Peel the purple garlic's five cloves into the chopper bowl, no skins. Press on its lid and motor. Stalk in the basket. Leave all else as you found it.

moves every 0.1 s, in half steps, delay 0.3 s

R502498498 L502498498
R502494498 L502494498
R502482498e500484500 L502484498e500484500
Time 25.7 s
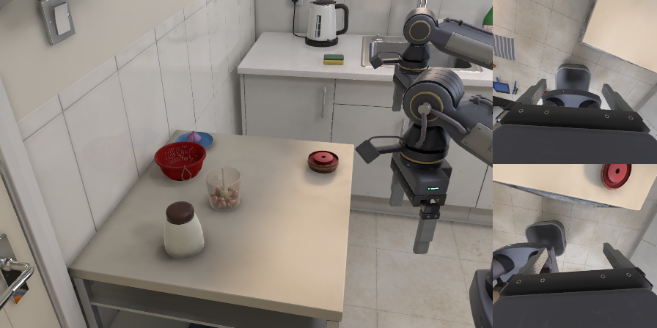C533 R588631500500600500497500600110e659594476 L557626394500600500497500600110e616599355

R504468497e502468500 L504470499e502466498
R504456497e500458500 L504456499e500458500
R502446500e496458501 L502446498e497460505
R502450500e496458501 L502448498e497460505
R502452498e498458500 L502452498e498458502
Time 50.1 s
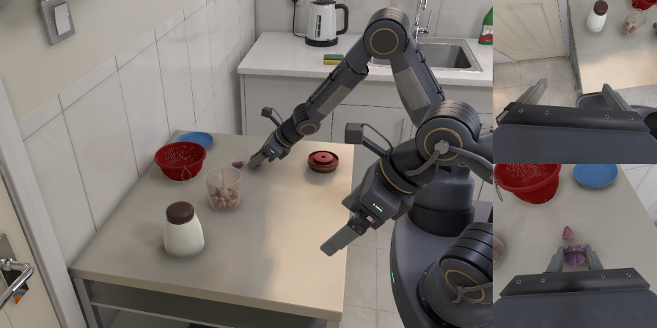C533 R492681537435572525535500593042e570575500 L526620388451584524543500590110e620590335

R502482500
R502462500500500500540
R500458500497500494540
R498464502493500485540
R497474505490500475529
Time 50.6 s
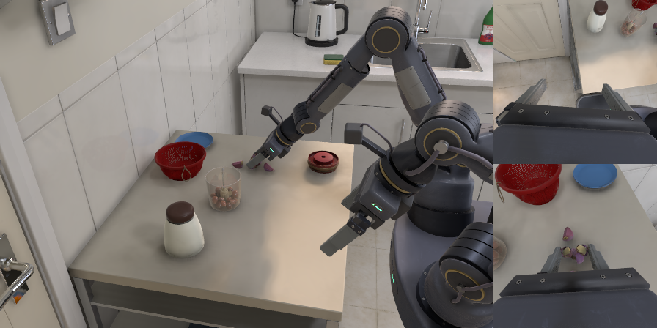C533 R492679537435572525536500593059e571575500 L526620388451584524543500590110e620590335

R497480505489500469500e524510577
R497480505488500468500
R496482503488500468500
R496484501486500466500
R498486500486500466500
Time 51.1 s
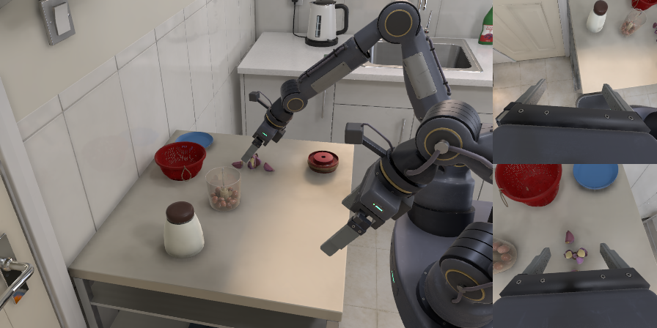C533 R491670538454587518536500593110e581574518 L526619388451584524543500590110e620590335

R498484500486500466500
R498486500488500468500
R496486503488500468500
R498486502489500469500
R500488502490500477500
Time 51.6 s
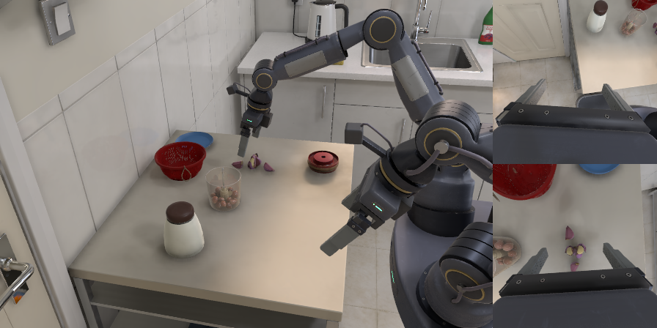C533 R489666538480598507535500594110e574579521 L526620388451584524543500590110e620590335

R502494500496500489500
hold
R502498500500500500500
hold
hold
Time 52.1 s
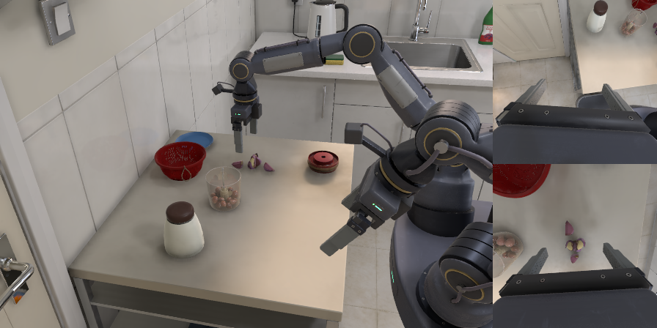C533 R488664538500600500535500594110e563587522 L526620388451584524543500590110e620590335

R506504499500486500460
R510510496500470500460
R511510494500466500460
R511510492500466500500
R511510494500464500460
R511512494500464500460
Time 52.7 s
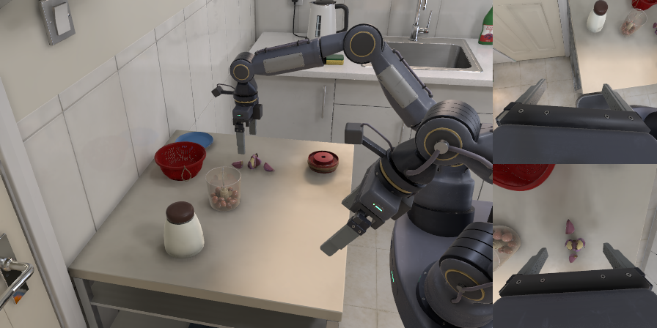C533 R489665538500600500525500597110e563587522 L526620388451584524543500590110e620590335

R511512492500464500460
R511510494500468500463
R508506497500480500500
hold
hold
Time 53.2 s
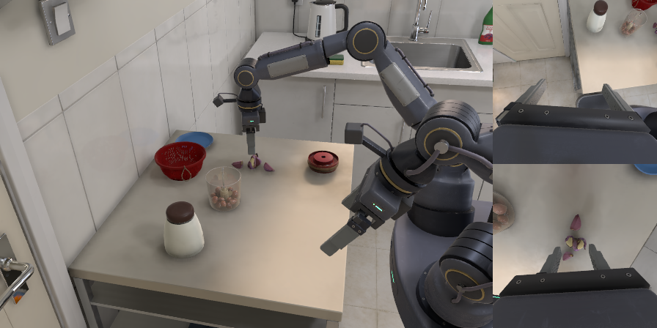C533 R492669536501600500491500600047e565587524 L526620388451584524543500590110e620590335

hold
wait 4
R502510500
R502522502
R502528502
R500524502
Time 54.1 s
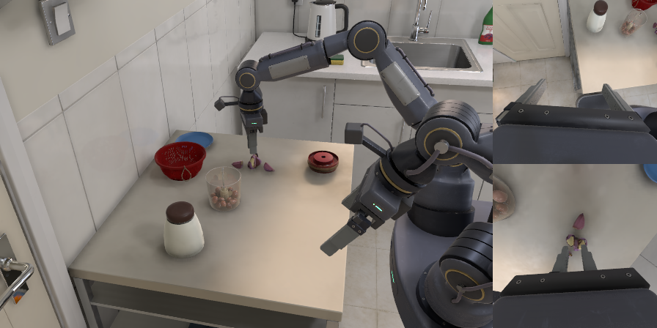C533 R492670536501600500483500598024e566587525 L526620388451584524543500590110e620590335

R500514502
hold
R502498500
R502498500500500502497
hold
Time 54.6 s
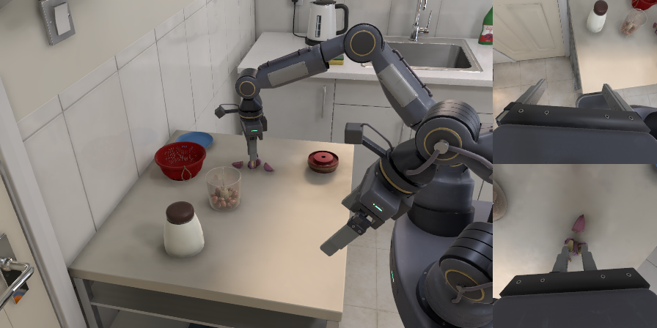C533 R492676536501600500483500598024e564588525 L526620388451584524543500590110e620590335

hold
hold
R502498500500500500496
hold
R502498500500500500497
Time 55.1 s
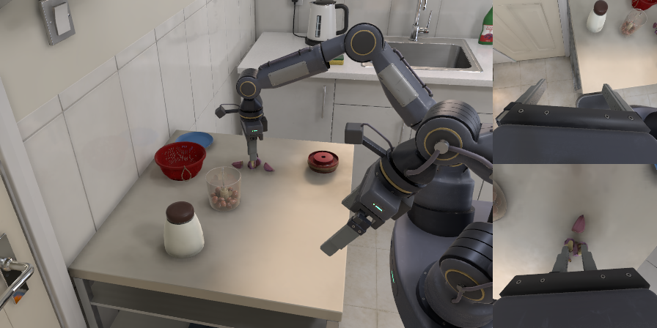C533 R492676536500600500483500598021e564588525 L526620388451584524543500590110e620590335

hold
R502500500500500500497
hold
R502498500500500500497
hold
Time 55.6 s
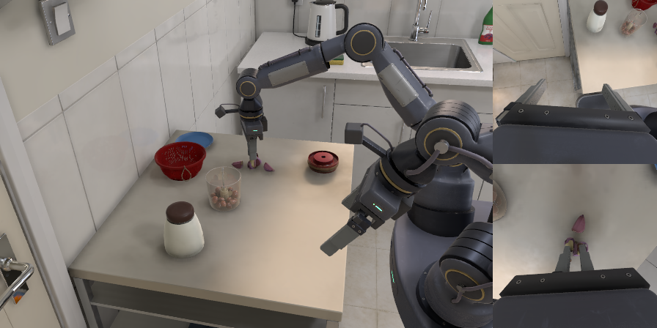C533 R492675536500600500483500598014e564588525 L526620388451584524543500590110e620590335

R502500500500500500497
hold
R502500500
hold
hold
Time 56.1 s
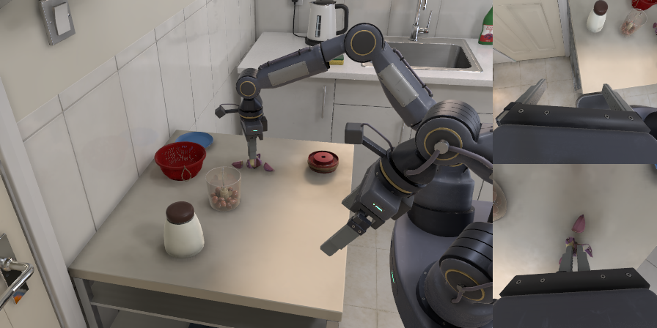C533 R492675536500600500483500598008e564588525 L526620388451584524543500590110e620590335

R502500500498500500496
hold
hold
hold
hold
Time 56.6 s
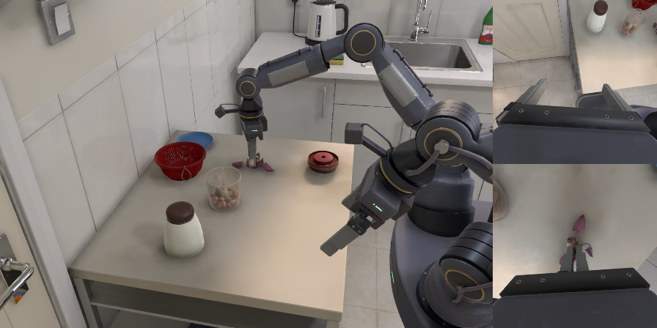C533 R492675536500600500483501598005e564588525 L526620388451584524543500590110e620590335

R502500502500500502509
hold
hold
hold
hold
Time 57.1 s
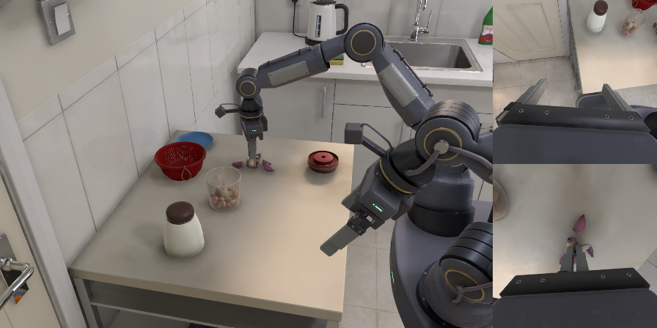C533 R492675536500600499483501598005e564588525 L526620388451584524543500590110e620590335

R502500502502500500509
hold
R502500502500500500500
hold
R502496500
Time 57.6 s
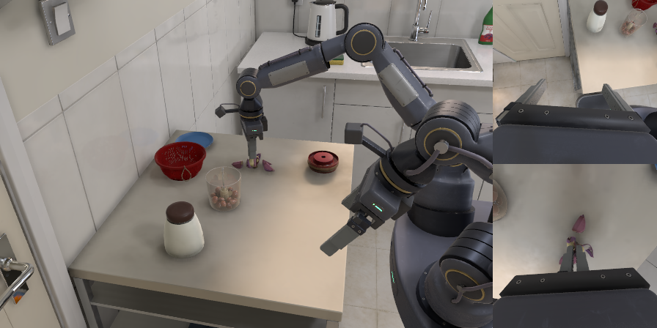C533 R492675536500600500483500598006e564588525 L526620388451584524543500590110e620590335

R502490500
R502482500
R502480500
R502480500
R502478500
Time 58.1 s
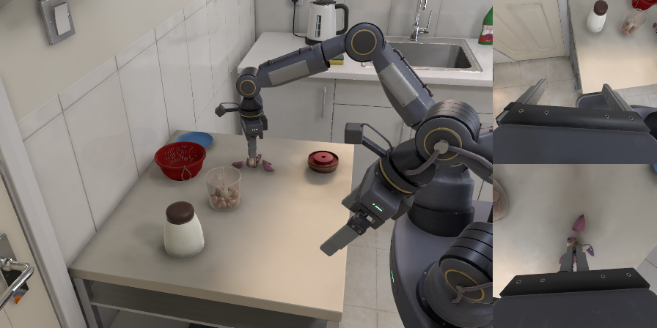C533 R492674536500600500483500598006e565588525 L526620388451584524543500590110e620590335

R500476500
R502478500
R502484500
hold
R502496500
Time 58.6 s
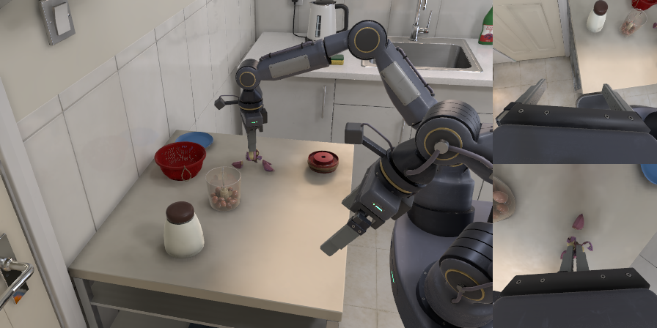C533 R492668536500600500483500598006e566586525 L526619388451584524543500590110e620590335

hold
hold
R520500474
R539502444
R547502431
R543502434
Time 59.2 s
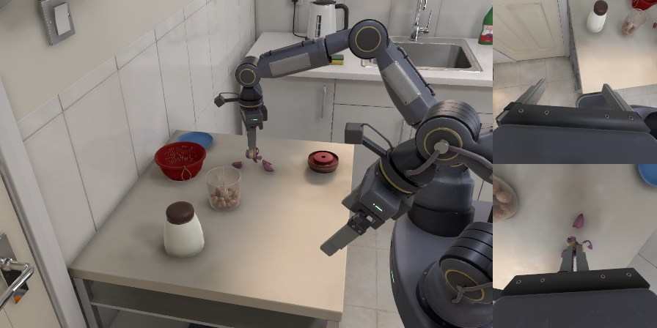C533 R492667535500600500483500598006e566586524 L526620388451584524543500590110e620590335

R543502434
R544502436
R546504435
R540508440
R533520454
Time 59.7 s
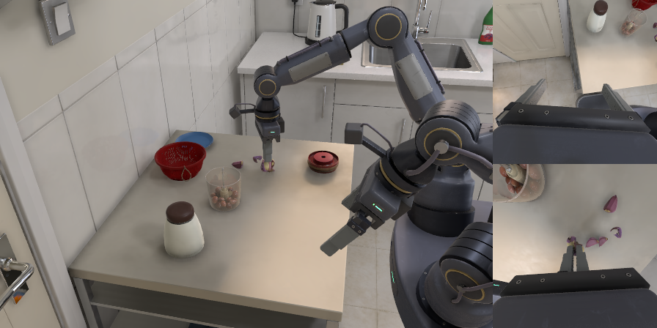C533 R504668517500600500483500598006e575578520 L526620388451584524543500590110e620590335

R524530465
R515530481
R505520495
R500510502
hold
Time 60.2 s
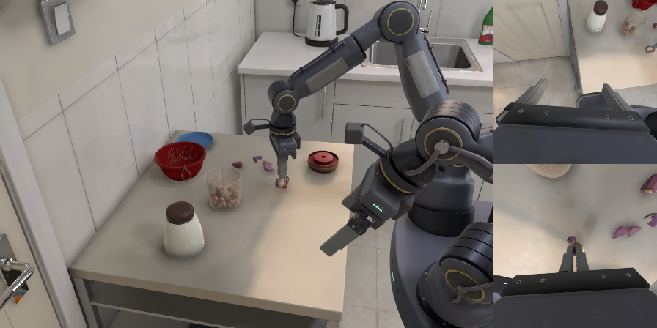C533 R513673504500600500483500598006e579574516 L526620388451584524543500590110e620590335

hold
R502500500500500500516
hold
hold
hold
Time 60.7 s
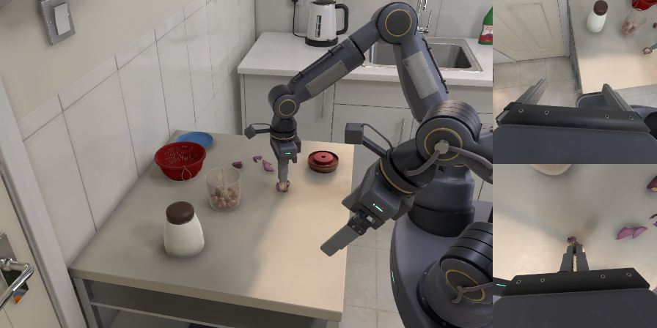C533 R513675504500600500483500598006e578575516 L526620388451584524543500590110e620590335

R502502502
R502500502
R504498501500508500538
R504498501500522500500
R504500501500532500500
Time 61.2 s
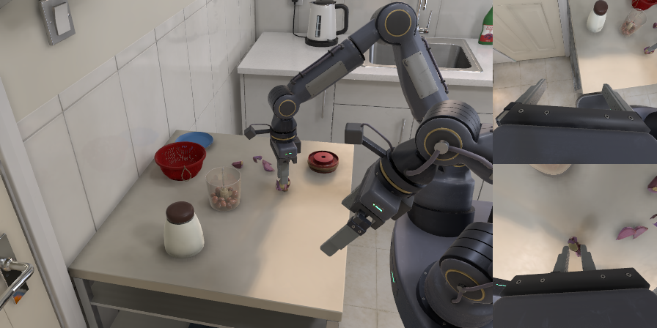C533 R513676504500600500483500598022e578575516 L526620388451584524543500590110e620590335

R506500501500534500500
R506500501500534500500
R506500501500532500500
R504498499500526500500
R502498500500514500500
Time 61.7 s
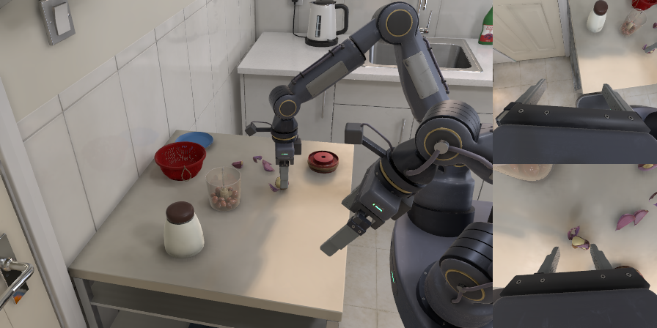C533 R514676504500600500506500600060e578574515 L526620388451584524543500590110e620590335

R502498500500506502500
hold
hold
hold
hold
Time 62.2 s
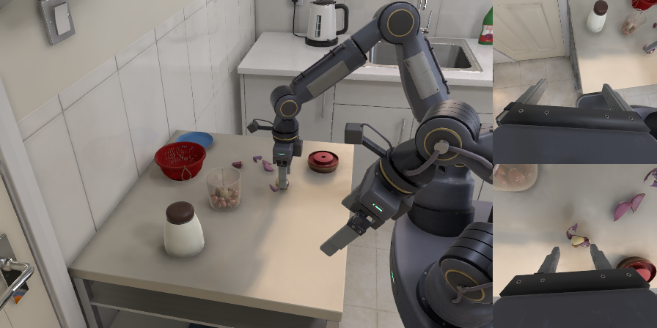C533 R514676504500600500523500597060e578573513 L526620388451584524543500590110e620590335

hold
hold
hold
hold
hold
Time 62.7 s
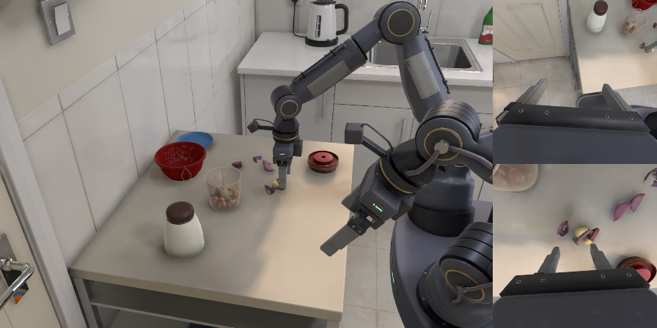C533 R514676504500600500523500597060e579573513 L526620388451584524543500590110e620590335

hold
hold
hold
hold
hold
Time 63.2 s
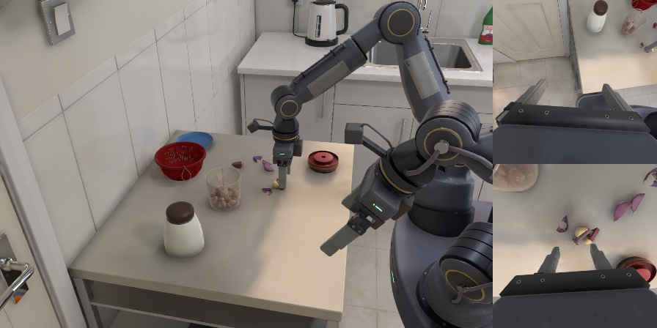C533 R514676504500600500522500597060e579573513 L526620388451584524543500590110e620590335

hold
R497488509500500500515
R491478516
R489474518
R491476518
R491476518
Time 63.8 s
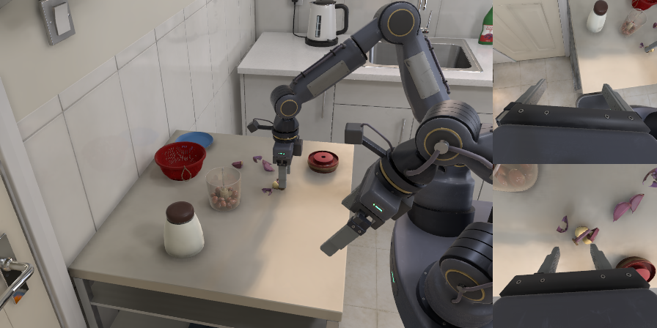C533 R514675505500600500522500597060e579573514 L526620388451584524543500590110e620590335

R491478516
R495486509
R499494504
hold
hold
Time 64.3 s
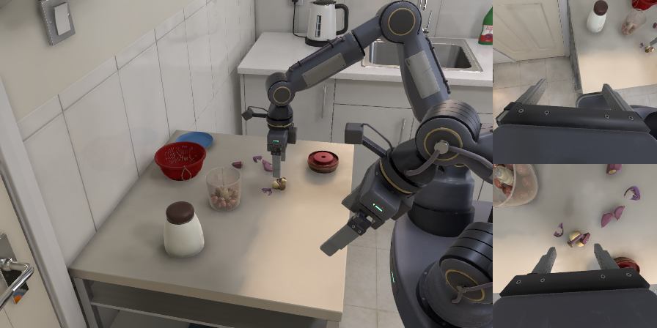C533 R510669509500600500522500597075e580573515 L526620388451584524543500590110e620590335

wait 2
R505506493500528500460
R508514486500556500460
R509518484500568500460
R510516486500566500500
R510516486500566500469
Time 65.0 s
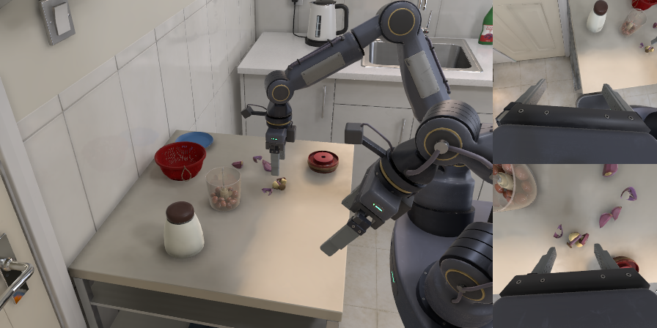C533 R510668509500600500530500595075e579573514 L526620388451584524543500590110e620590335

R510516486500568500500
R510516486500564500500
R508514486500556502500
R505510493500538502500
R504504497498518500500
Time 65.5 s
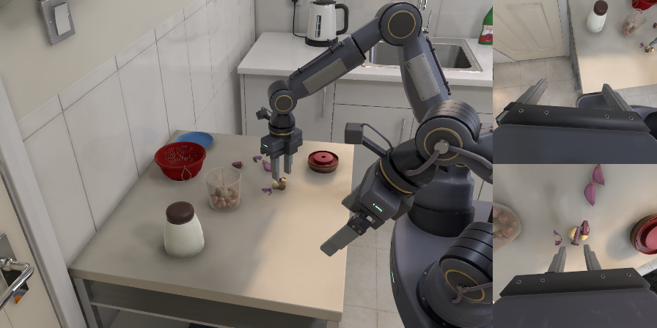C533 R512673505501600500581499559031e578572509 L526620388451584524543500590110e620590335

hold
hold
R502512500
R504526499
R504534499
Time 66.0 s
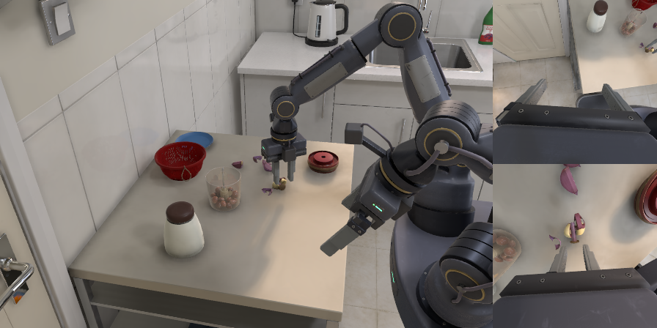C533 R513676503500600500595500532031e577572506 L526620388451584524543500590110e620590335

R502530502
R502518502
hold
hold
R502498500500500500497
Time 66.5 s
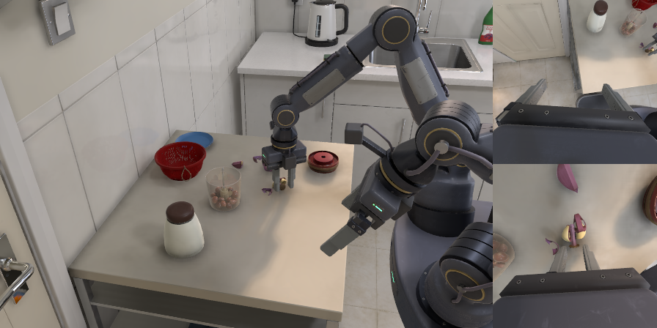C533 R513682503500600500595500532031e574574506 L526620388451584524543500590110e620590335

hold
hold
R502500502
R502500502500500500497
hold
R502498500500500500497
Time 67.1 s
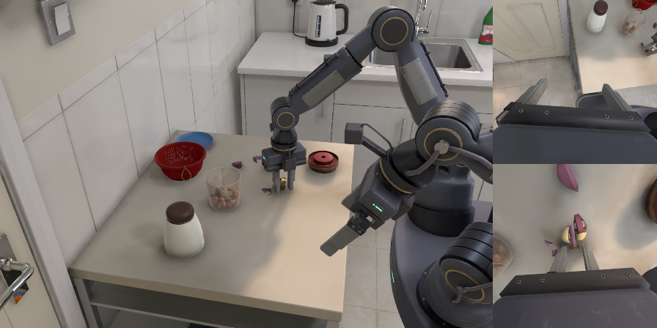C533 R513683503500600500595500532028e573574506 L526620388451584524543500590110e620590335

hold
R502498500500500500497
hold
hold
hold
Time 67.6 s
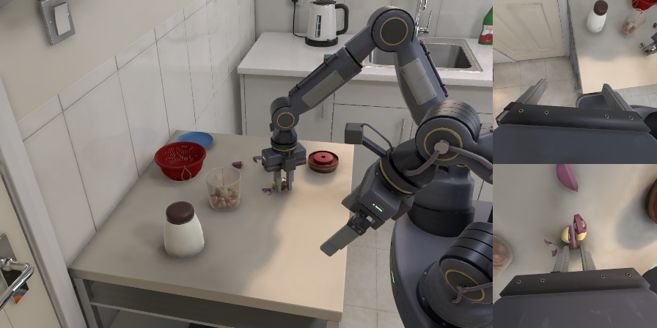C533 R513683503500600500595500533022e573574506 L526620388451584524543500590110e620590335

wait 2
R504488499
R503478495
R503474493
R505472491
R507472491
R505474493
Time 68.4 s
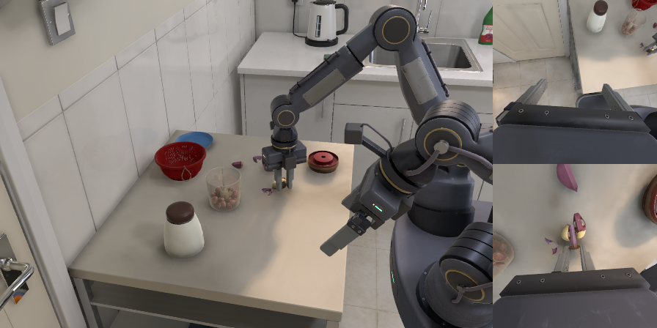C533 R514681503501600500595500532020e574573506 L526620388451584524543500590110e620590335

R503482495
hold
R502498500
hold
hold
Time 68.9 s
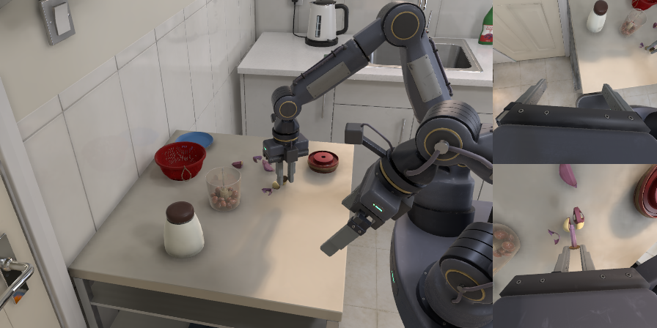C533 R514675500500600500595500533020e578571505 L526620388451584524543500590110e620590335

R512502486500486502500
R521504470500472502500
R524504463500466500500
R524506463500464500500
R524506463500464500500
R525506467500466500500
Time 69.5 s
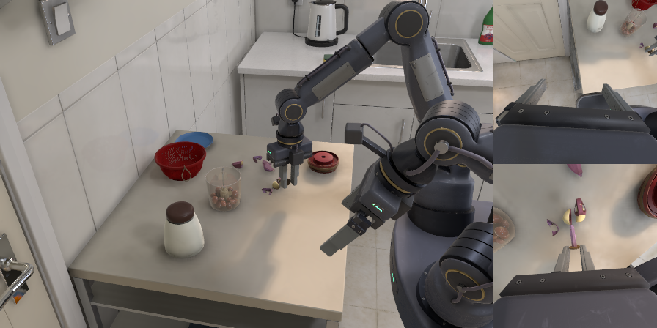C533 R517675496500600500589500545020e580571505 L526620388451584524543500590110e620590335

R521510470500470500500
R516516477500476500500
R512526486500486500500
R505530495
R502522500
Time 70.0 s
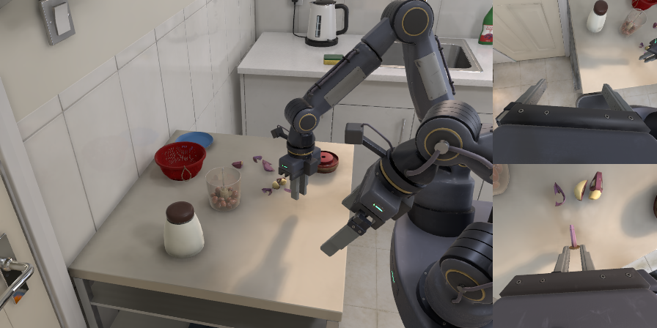C533 R523678487500600500571500570020e581570504 L526620388451584524543500590110e620590335

R502510502
hold
hold
hold
hold
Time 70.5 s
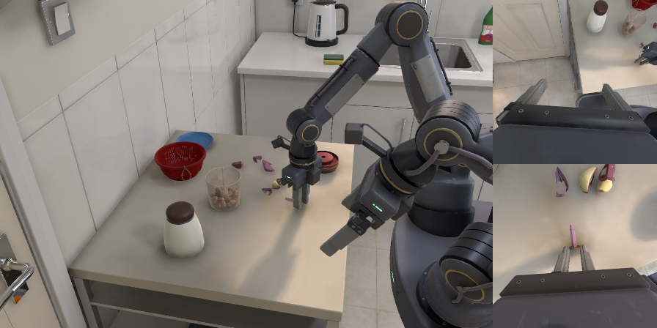C533 R524683486500600500568500573020e578571503 L526620388451584524543500590110e620590335

hold
hold
R500500502
hold
hold
R502500502500500500514
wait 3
R502494500
R500476500
R499460504500496500521
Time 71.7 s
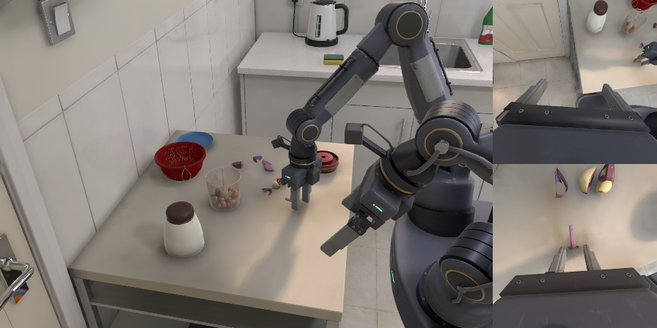C533 R523683486500600500568500573034e578571503 L526620388451584524543500590110e620590335

R493458519500484500500
R484466535498468500500
R474476551498454500500
R468480562500446500500
R468482562500446500500
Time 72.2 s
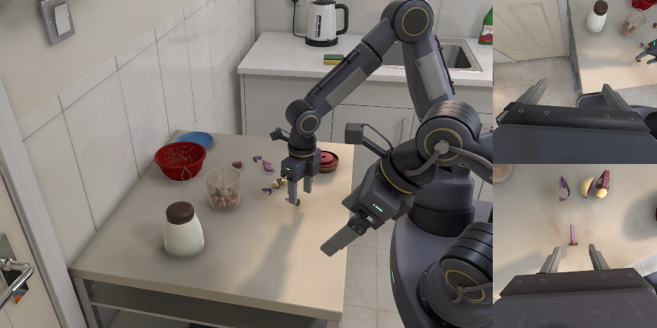C533 R522676489500600500562500578055e582570506 L526620388451584524543500590110e620590335

R470484562500446500500
R470484560500446500500
R473486553500452500500
R484490535502468502500
R493494517502484502500
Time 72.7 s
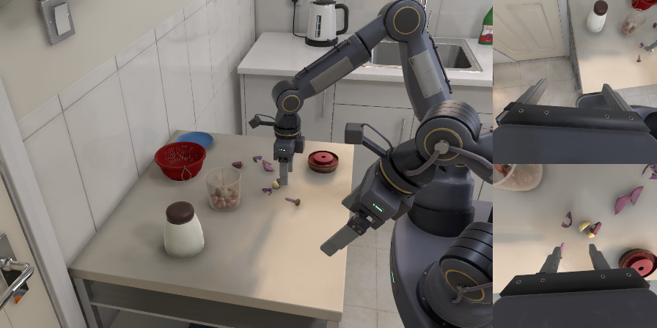C533 R514671503500600499522501598055e581572513 L526620388451584524543500590110e620590335

hold
hold
R502500500500500500500
hold
R502502500498500500497
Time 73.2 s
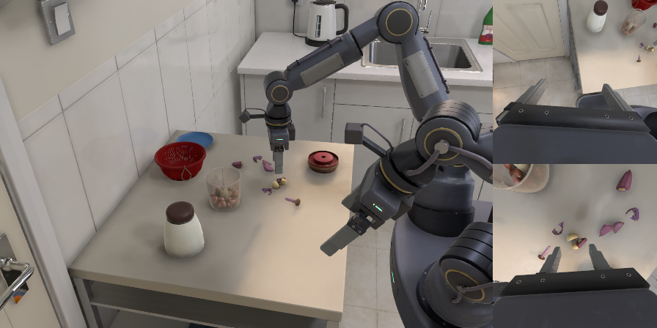C533 R510669511500600500496500600055e579574517 L526620388451584524543500590110e620590335

R498520498494504499496
R491538495488508500500
R489544496486508500500
R491544497490506502497
R495540497494504501500
R500532498498502500497
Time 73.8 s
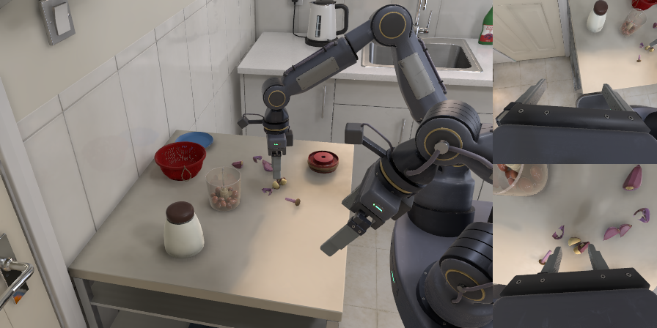C533 R508675511501600494500506600051e576576518 L526620388451584524543500590110e620590335

R502518500
R502508502500500502497
R502506502
R500504500502500500497
hold
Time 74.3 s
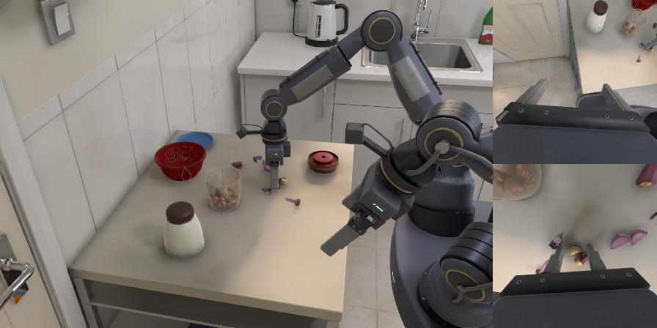C533 R507682510500599490502510599042e572580520 L526619388451584524543500590110e620590335

R502498500500500500497
R504498501
R502498502500500500497
hold
R502498500500500500497
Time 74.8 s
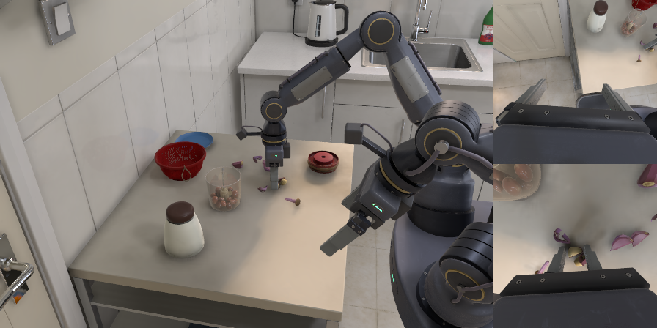C533 R507683510500600490502510599036e571580520 L526620388451584524543500590110e620590335

hold
hold
hold
hold
hold
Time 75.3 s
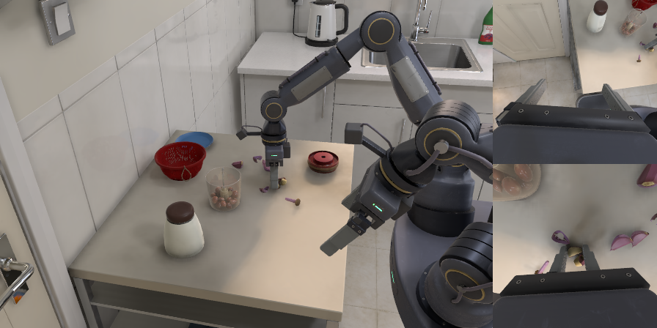C533 R507683510500600490502510599030e571580520 L526620388451584524543500590110e620590335

hold
hold
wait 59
R489498496
R476496490
R472496489
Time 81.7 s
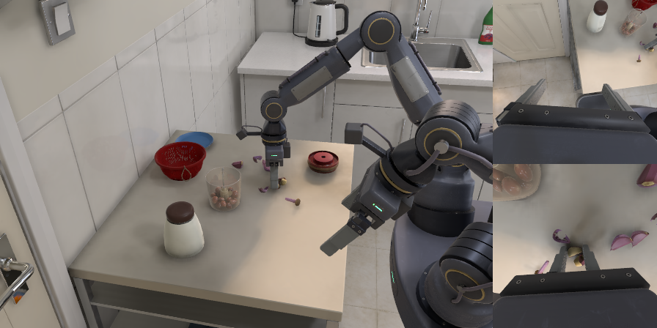C533 R507683510500600490502510599030e571580520 L526620388451584524543500590110e620590335

R474496490500500500497
R483498493500500500496
R493498497
R500498498500500502497
hold
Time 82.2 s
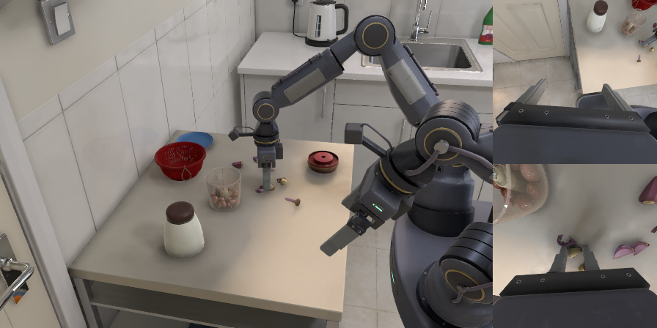C533 R501683508500600490502510599030e567582518 L526620388451584524543500590110e620590335

R502498502500500500497
R502498502
R502500502500500500497
hold
R502498500500500500497
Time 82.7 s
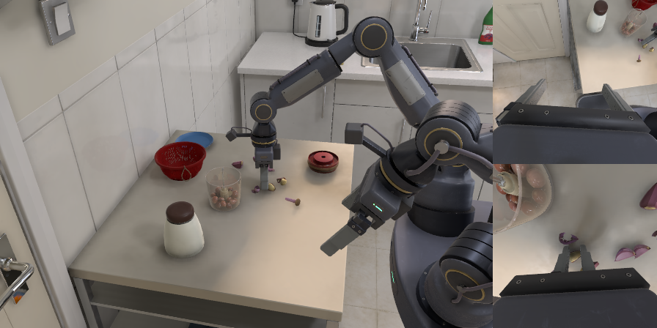C533 R500683507500600490502510600020e566583518 L526620388451584524543500590110e620590335

R502498500
R502498500500500500497
hold
R502500500500500502497
R502500500500500502535
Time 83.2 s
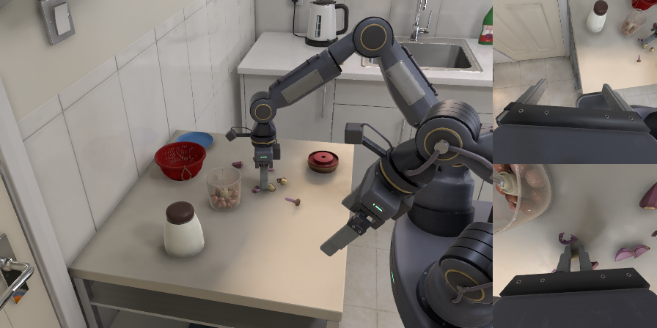C533 R500683507500600490502510600014e566583518 L526620388451584524543500590110e620590335

R502498502
hold
hold
hold
hold
